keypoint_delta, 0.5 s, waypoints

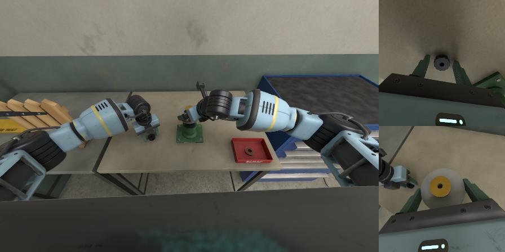R 2 397 411, -41 71 57, 81 1 58, 98. L -200 543 385, 1 100 0, 84 0 54, 56. Base. Head -2 50. Camera 560, 0 77 64, 100 0 0

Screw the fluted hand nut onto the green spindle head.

R500512500508499506492499494 L500500500500499499500499499 B500500500
